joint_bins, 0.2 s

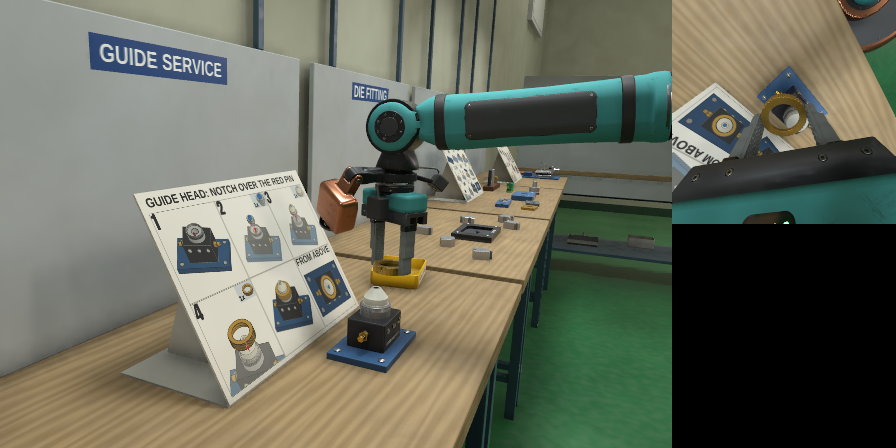R joints -21 -12 107 0 84 -58, 507 169 136, -1 0 -100, -98 20 1, 58. Camera 5 847 368, 67 -72 -20, -73 -68 3

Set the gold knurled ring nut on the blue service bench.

137 127 131 127 126 149 107
